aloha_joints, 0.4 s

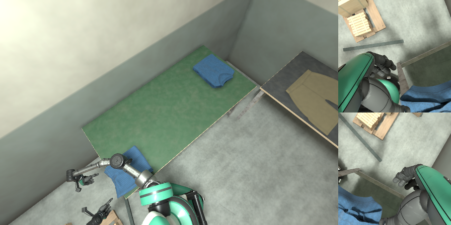R joints 94 55 -89 60 94 -89 -15, 521 -429 62, -63 -13 -76, 70 32 -64, 75, tips 15 2 125, 21 92 125, 4 92 125, -12 93 122, -28 94 107. L joints 84 -8 -86 62 81 -74 103, 444 -235 27, -53 -55 -65, -62 -27 74, 78, tips 15 -1 125, 21 -93 126, 4 -94 125, -12 -95 122, -28 -97 106. Torso joints 208. Base. Camera -66 -211 1366, -8 -41 -91, -96 27 -4
[1.458, -0.134, -1.496, 1.088, 1.421, -1.295, 1.805, 0.81, 0.015, -0.001, 0.125, 0.021, -0.093, 0.126, 0.004, -0.094, 0.125, -0.012, -0.095, 0.122, -0.028, -0.097, 0.106, 1.633, 0.968, -1.545, 1.040, 1.644, -1.561, -0.265, 0.78, 0.015, 0.002, 0.125, 0.021, 0.092, 0.125, 0.004, 0.092, 0.125, -0.012, 0.093, 0.122, -0.028, 0.094, 0.107, 0.208, 0.000, 0.000, 0.000]

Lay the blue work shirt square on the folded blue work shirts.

[1.458, -0.139, -1.497, 1.089, 1.418, -1.296, 1.811, 0.71, 0.015, -0.006, 0.125, 0.021, -0.091, 0.126, 0.004, -0.091, 0.125, -0.013, -0.093, 0.122, -0.027, -0.093, 0.108, 1.601, 0.815, -1.580, 0.813, 1.610, -1.620, -0.324, 0.78, 0.015, 0.002, 0.124, 0.021, 0.092, 0.125, 0.004, 0.092, 0.125, -0.012, 0.093, 0.122, -0.027, 0.094, 0.107, 0.208, 0.000, 0.000, 0.001]
